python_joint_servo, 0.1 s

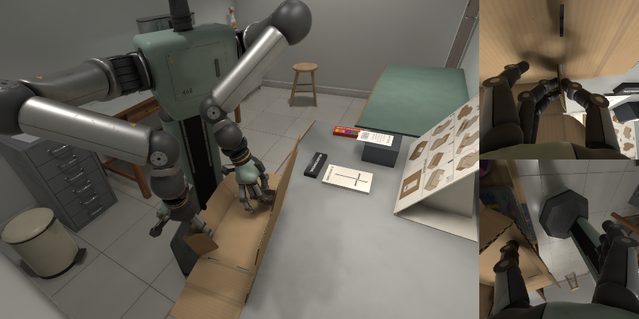R joints 106 44 -122 112 -70 24 -56, 402 -225 825, -34 10 -93, -82 -51 25, 126, tips 0 -78 144, 23 74 146, 0 74 147, -23 74 147. L joints 112 -9 -122 107 -72 4 142, 450 15 827, 25 29 -92, -52 84 12, 0, tips 0 11 142, 23 -55 149, 0 -5 145, -23 1 145. Torso joints 658. Base. Camera 938 -312 1388, -72 38 -58, 52 85 -9
right.servo_j([1.847, 0.772, -2.121, 1.947, -1.230, 0.410, -0.971])
right.gripper.move(0.126)
right.move_thumb(0.000, -0.078, 0.144)
right.move_index(0.023, 0.074, 0.146)
right.move_middle(0.000, 0.074, 0.147)
right.move_ring(-0.023, 0.074, 0.147)
left.servo_j([1.954, -0.161, -2.125, 1.867, -1.255, 0.064, 2.472])
left.gripper.move(0.000)
left.move_thumb(0.000, 0.011, 0.142)
left.move_index(0.023, -0.055, 0.149)
left.move_middle(0.000, -0.005, 0.145)
left.move_ring(-0.023, 0.001, 0.145)
torso.move(0.658)
base.move(0.000, 0.000, 0.000)

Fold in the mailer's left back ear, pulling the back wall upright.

right.servo_j([1.842, 0.799, -2.115, 1.988, -1.229, 0.394, -0.919])
right.move_thumb(0.000, -0.076, 0.145)
left.servo_j([1.950, -0.162, -2.129, 1.864, -1.255, 0.064, 2.473])
left.move_thumb(0.000, -0.005, 0.134)
left.move_index(0.023, -0.055, 0.148)
left.move_middle(0.000, 0.007, 0.140)
left.move_ring(-0.023, 0.009, 0.140)
